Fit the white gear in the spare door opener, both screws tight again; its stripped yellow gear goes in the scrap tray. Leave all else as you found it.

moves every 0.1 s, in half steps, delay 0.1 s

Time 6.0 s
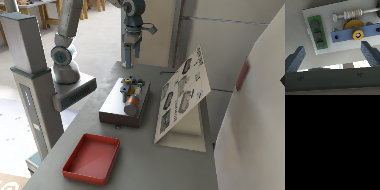C534 R493597458500600500472500404110e422525507

hold
hold
hold
R499504496
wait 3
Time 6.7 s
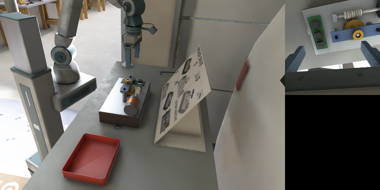C534 R493597457500600500472500404110e421525507

R496520495501500502460
R493538492501502502460
R493556490500504500460
R490564488502504499460
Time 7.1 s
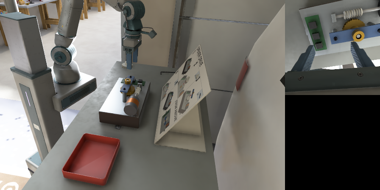C534 R492602457499600500472500404066e422526507

R491558490502502499460
R496544493500502500484
R497532497
R499524496500500500500
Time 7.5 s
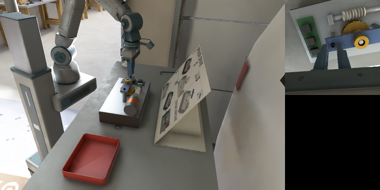C534 R491612455500600500470500405016e425527507

R499516496
hold
hold
hold
R499502498500450500484
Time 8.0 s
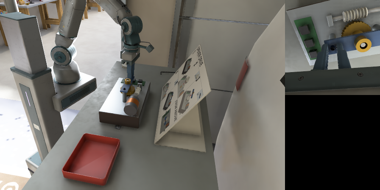C534 R491615455500600500470500405016e426527507

R499502498500402500500
R499502498502376499500
R499502498502376499500
R499502498502374499500
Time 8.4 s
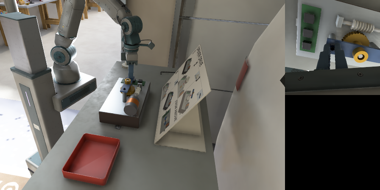C534 R491615455500600500525500403008e425527505

R499502498500374500500
R499502498501376502500
R499502498501376502500
R499502498502376501500e491498490
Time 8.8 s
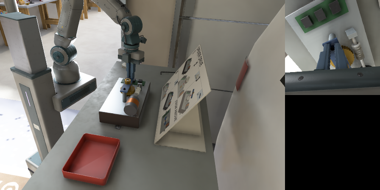C534 R491615455500600500591500458008e423526503

R499500498502374499500
R499500498502374499500
R499500498502376499500
R499500498500376500500
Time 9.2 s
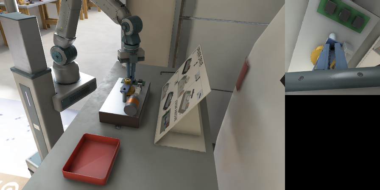C534 R491615455500600500589500545008e421526500

R499500498500374500500
R499500498500374500500
R499500498502376501500
R499500498502376501500
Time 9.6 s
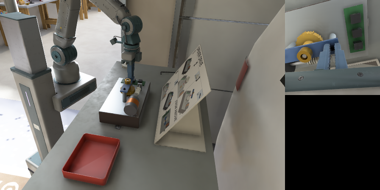C534 R491615455500600500521500598008e420526498

R499500498500376500500
R499500498500374500500
R499502498500374500500e493500492
R499502498502376499500
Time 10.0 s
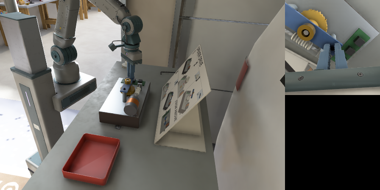C534 R491615455499600500438500578008e419526497

R499502498502376499500
R499502498502376499500
R499502498500374500500
R499502498500374500500
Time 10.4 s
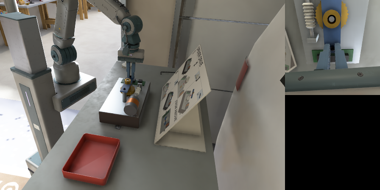C534 R490615455500600500400500501008e417526494

R499502498502384499500
R499502498502426499500
R499502498500470500500
R499502498500494500500
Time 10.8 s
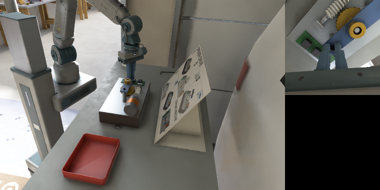C534 R490615455500600501427500432008e417526493

hold
hold
R499502498500550500510
R499502498500600500507
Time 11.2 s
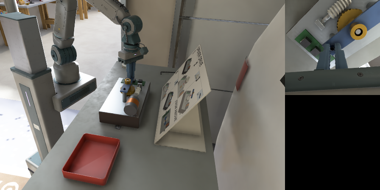C534 R490615455500600500427500432008e417526492

R499502498500624500500
R499502496500626500500
R499502496498626501500
R498502499498626501500e505498511
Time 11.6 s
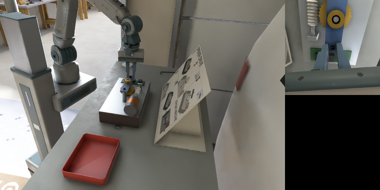C534 R491615455500600501401500512015e418526494

R498502499500626500500
R497502497499626498500
R499502498500626500500
R499502498500626500500
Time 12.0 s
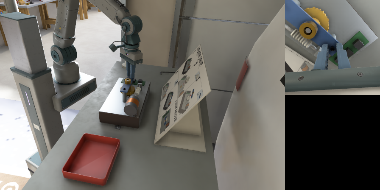C534 R490615455500600500447500585015e419526496

R499502496500626500500
R499502498500624500500
R499502498500624500500
R499502498500626500500
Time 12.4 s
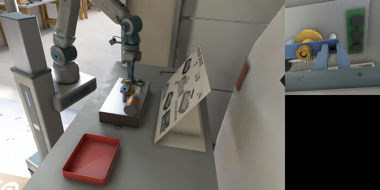C534 R491615455500600501533499594015e420526498

R499504498500626500500
R499504498498626501500
R499502496500626500500
R499502498500626500500e504500513
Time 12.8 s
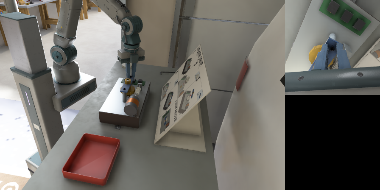C534 R491615455500600500595500532015e422526501

R499502496500626500500
R499502498500626500500
R499502498500624500500
R498502499500624500500
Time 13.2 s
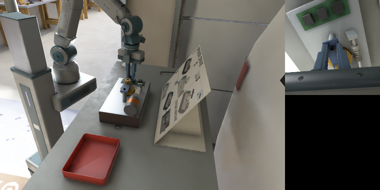C534 R491615455500600501584501446015e423526502

R498502499498626501500
R499502498498610501484
R499502498500526500500
R499502496502434499500
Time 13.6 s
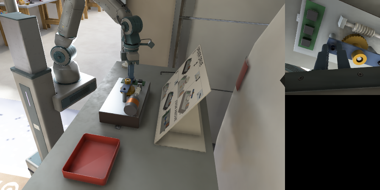C534 R491615455499600500521500402009e425527505

R499502498502384499500
R499502498500374500500
R499502498500374500500e489498491
R499502498502374499500
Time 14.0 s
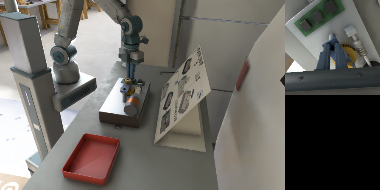C534 R491615455500600500584500446008e424526503

R499502498502374499500
R499502498500374500500
R499502498500374500500
R499502498501376502500
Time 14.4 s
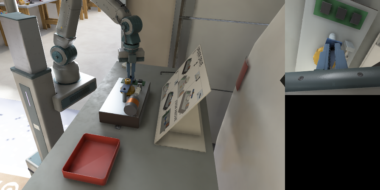C534 R491615455500600500595500533008e422526501

R499502498501376502500
R499502498500374500500
R499502498502374499500
R499502498502374501500
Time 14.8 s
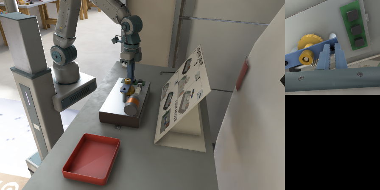C534 R491615455500600500534500594008e420526499

R499502498501374502500e493498492
R499502498500374500500
R499502498502374499500
R499502498502374499500
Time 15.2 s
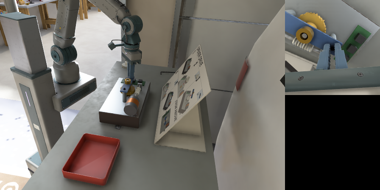C534 R491615455500600500448500585008e419526496

R499502498502374499500
R499502498500374500500
R499502498500374500500
R499502498500376500500
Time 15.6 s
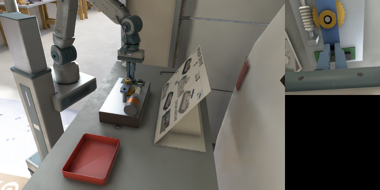C534 R490614455500600500401500512008e418526495

R499502498502376501500
R499502498502382501500
R499502498502424499500
R499502498499470498500
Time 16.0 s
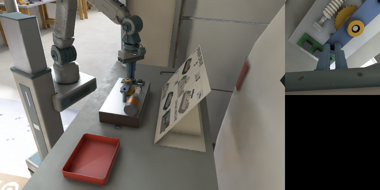C534 R490614455499600501425500434008e417526493

hold
R499502498500500500500
R499502498500508500510
R499502498500550500507
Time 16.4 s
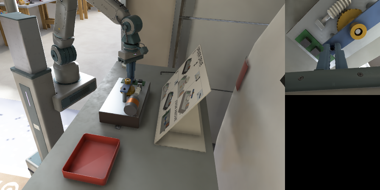C534 R490614455500600500428500430008e417526493

R498502499500596500500
R499502498500620500500e507500508
R499502498500624500500
R498502494500626500500
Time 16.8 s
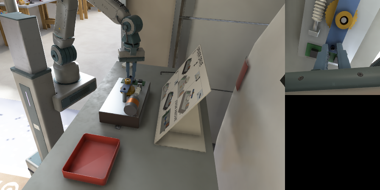C534 R491614455500600500401500489015e417526494

R498502499500626500500
R498502499500626500500
R499504498500626500500
R499504498500626500500
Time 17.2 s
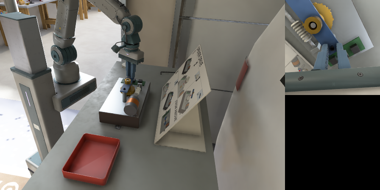C534 R490614455500600501430499571015e418526496

R499502498498626501500
R499502498498626501500
R499502498500624500500
R499502498500624500500
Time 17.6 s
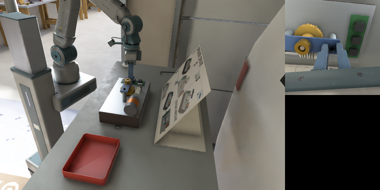C534 R491615455499600500512500599015e420526498

R499502498500626500500e503500511
R499502498500626500500
R496502495500626500500
R499502498498626501500
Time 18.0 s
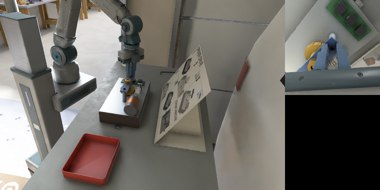C534 R490615455500600501585500553015e421526499

R499504498498626501500
R499504498499626498500
R497502497499626498500
R499500498500624500500
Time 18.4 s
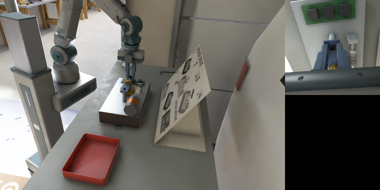C534 R490615455500600500594500466015e423526502

R499502498500624500500
R499504498500626500500
R499502498500610500484
R499502498500526500500e500500506
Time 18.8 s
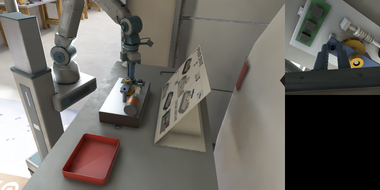C534 R490615455500600501533501406015e425527504

R499502498500434500500
R499502498500384500500
R499502498500374500500
R499502498502374499500
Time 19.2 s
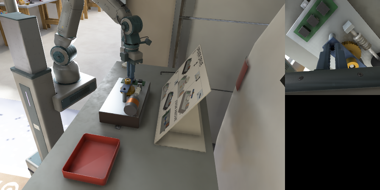C534 R491615455500600500570500429008e424526504

R499502498502374501500
R499502498501374502500
R499502498500374500500
R499502498502374499500
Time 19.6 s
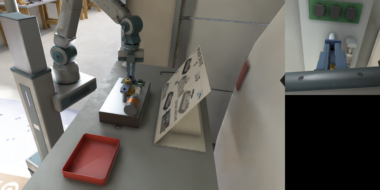C534 R491615455500600500599501510008e422526501

R499502498502374501500
R498502499502374501500e493498492
R498502499500374500500
R498502499500374500500
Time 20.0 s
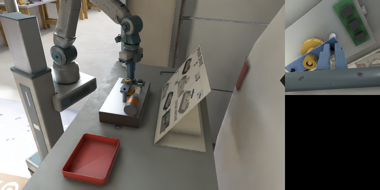C534 R491614455500600500554500584008e421526499

R498502499500376500500
R498502499502376501500
R498502499502374501500
R498502499501374502500
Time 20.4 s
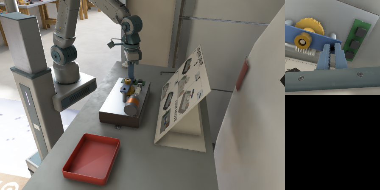C534 R491614455500600500468499595008e419526497

R498502499500374500500
R499502498500374500500
R499502498502374499500e495500491
R499502498502374501500
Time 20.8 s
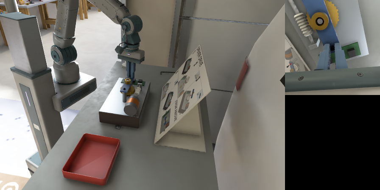C534 R491614455500600500406500534008e418526496

R499502498502374501500
R499502498500374500500
R499502498500384500500
R499502498500424500500
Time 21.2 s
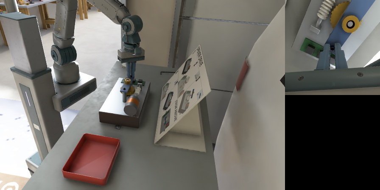C534 R490614455499600500415500448008e417526493

hold
hold
R499502498502500499500
hold
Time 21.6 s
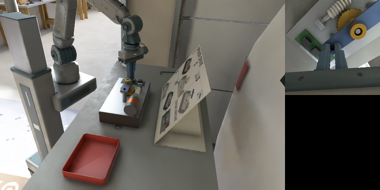C534 R490614455499600500429500430008e417526493

hold
R499502498500550500510
R499502498499600498507
R499502498499624498500
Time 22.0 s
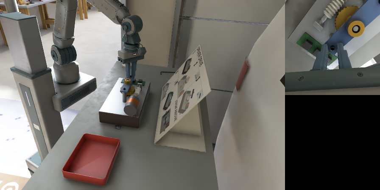C534 R491614455499600501415500448018e417526493

R497502497500626500500
R499502496500626500500
R499502498500626500500e507500510
R499502498500626500500
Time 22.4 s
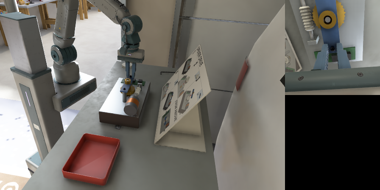C534 R491614455500600501406500534015e418526495

R497502497500626500500
R499502498500624500500
R499502498500624500500
R499502498500626500500
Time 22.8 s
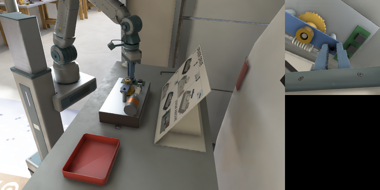C534 R490614455500600500467500594015e419526497

R499504498500626500500
R499502498500626500500
R499502496500626500500
R499502496500626500500
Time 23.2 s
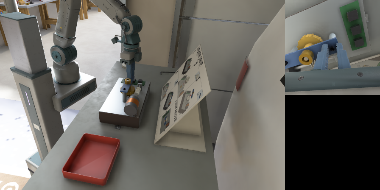C534 R491614455500600500554500584015e420526499

R498504499500626500500e505502511
R499502498500626500500
R499502496500626500500
R499502498500624500500
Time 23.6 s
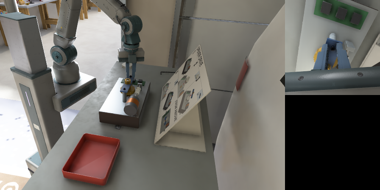C534 R490614455500600500599500510015e421526500

R499504498500624500500
R498502499500626500500
R499502498500626500500
R499502498500626500500
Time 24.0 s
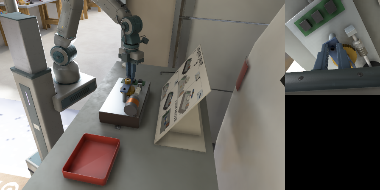C534 R490615455500600501570501429015e423526503

R499502498500610500484
R499502498500526500500
R499502498500434500500
R499502498500384500500e489496491
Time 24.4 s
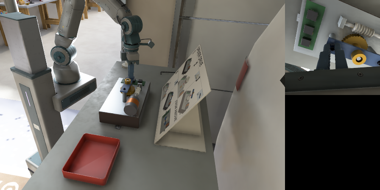C534 R491614455500600501533501406008e425527505

R499502498500374500500
R499502498502374499500
R499502498502374499500
R499502498502376499500
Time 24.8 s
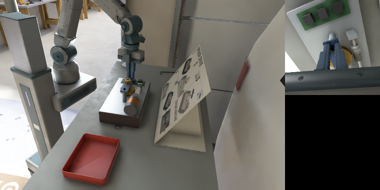C534 R491614455500600500594500466008e423526502

R499502498500376500500
R499502498500374500500
R498502499501374502500
R498502499501374502500
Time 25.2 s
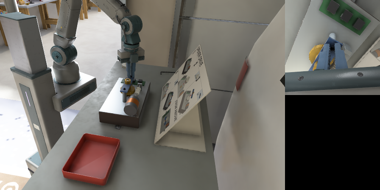C534 R491614455500600500585500552008e421526500

R498502499501374502500
R498502499502374499500
R498502499502374501500e493500492
R498502499501374502500
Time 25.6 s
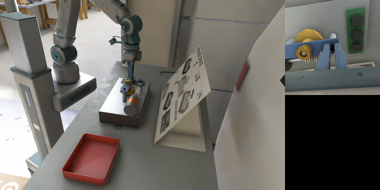C534 R491614455500600500512500599008e420526499

R498502499501374502500
R498502499502374499500
R498502499502374499500
R498502499500376500500
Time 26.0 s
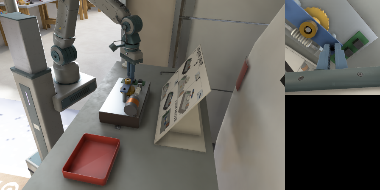C534 R491614455500600501430500571008e419526496

R497502497501376502500
R499502496501374502500
R499502498502374499500
R499502498502374499500e493500492
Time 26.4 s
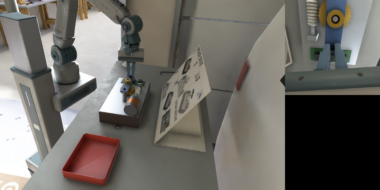C534 R490614455499600500401499490008e418526495

R499502498500382500500
R499502498500424500500
R499502498500470500500
hold
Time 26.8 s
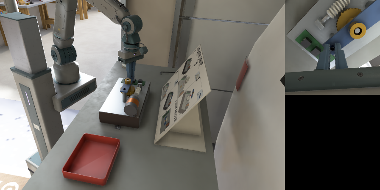C534 R490614455500600500428500430008e416526492

hold
R499502498500546500510
R499502498500592500507
R499502496500614500500
